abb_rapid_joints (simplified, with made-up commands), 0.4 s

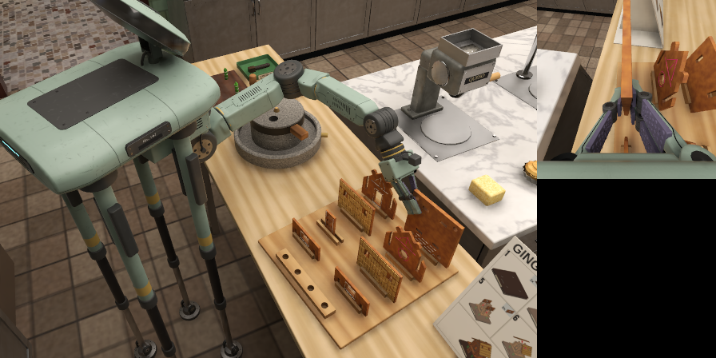R joints 13 106 87 90 72 48 4, 456 -635 138, -20 -67 -71, -96 28 0, 10. Torso joints 618. Base. Camera -392 -930 1045, 51 51 -69, 67 -74 -5
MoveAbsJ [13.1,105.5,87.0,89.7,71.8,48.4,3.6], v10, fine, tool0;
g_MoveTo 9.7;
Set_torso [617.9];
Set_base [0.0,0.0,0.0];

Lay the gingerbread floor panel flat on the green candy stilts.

MoveAbsJ [8.3,110.6,81.8,89.1,69.1,59.0,11.1], v200, fine, tool0;
g_MoveTo 0.0;
Set_base [-0.1,0.1,0.0];
